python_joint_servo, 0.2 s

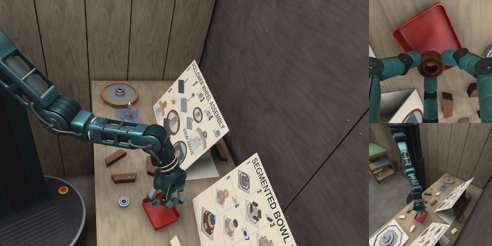R joints -42 38 62 -11 -62 -162, 519 364 87, 0 0 -100, -90 -43 0, 29, tips 0 -22 151, 20 12 152, -20 12 152. Torso joints 718. Base. Camera 868 11 876, -52 53 -67, 58 80 18
arm.servo_j([-0.725, 0.667, 1.083, -0.200, -1.081, -2.829])
arm.gripper.move(0.029)
arm.move_thumb(0.000, -0.022, 0.151)
arm.move_index(0.020, 0.012, 0.152)
arm.move_middle(-0.020, 0.012, 0.152)
torso.move(0.718)
base.move(0.000, 0.000, 0.000)

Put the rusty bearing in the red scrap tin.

arm.servo_j([-0.736, 0.669, 1.012, -0.228, -1.011, -2.785])
arm.gripper.move(0.014)
arm.move_thumb(0.000, -0.011, 0.147)
arm.move_index(0.002, 0.004, 0.143)
arm.move_middle(-0.002, 0.004, 0.143)
